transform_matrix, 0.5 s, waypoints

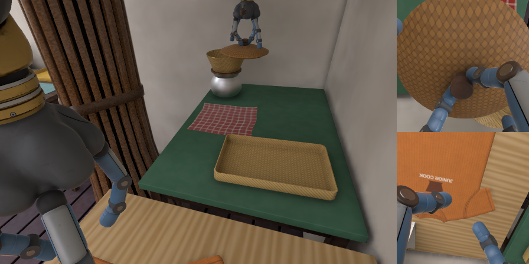R 726 -254 304, 0 0 -100, 0 100 0, 52, tips 0 -36 179, 146 0 158, 0 35 179, -146 0 158. L 161 670 333, 0 0 -100, -20 -98 0, 20, tips 0 21 177, 115 0 177, -1 -19 178, -115 0 177. Base. Camera 975 -224 565, -69 49 -54, 60 80 -6
right matrix: -1.000 0.001 -0.002 0.726 0.001 1.000 0.000 -0.254 0.002 0.000 -1.000 0.304; gripper: 0.052; thumb: 0.000 -0.036 0.179; index: 0.146 0.000 0.158; middle: 0.000 0.035 0.179; ring: -0.146 0.000 0.158
left matrix: 0.979 -0.202 -0.003 0.161 -0.202 -0.979 0.001 0.670 -0.003 -0.001 -1.000 0.333; gripper: 0.020; thumb: 0.000 0.021 0.177; index: 0.115 0.000 0.177; middle: -0.001 -0.019 0.178; ring: -0.115 0.000 0.177
base: 0.000 0.000 0.000

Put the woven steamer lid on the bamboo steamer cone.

right matrix: -1.000 0.001 -0.002 0.726 0.001 1.000 0.000 -0.253 0.002 0.000 -1.000 0.304; thumb: 0.000 -0.035 0.179; middle: 0.000 0.036 0.179
left matrix: 0.980 -0.200 -0.003 0.048 -0.200 -0.980 0.000 0.687 -0.003 0.001 -1.000 0.333; gripper: 0.006; thumb: 0.000 0.011 0.172; middle: 0.000 -0.006 0.170
base: 0.000 0.000 -0.001
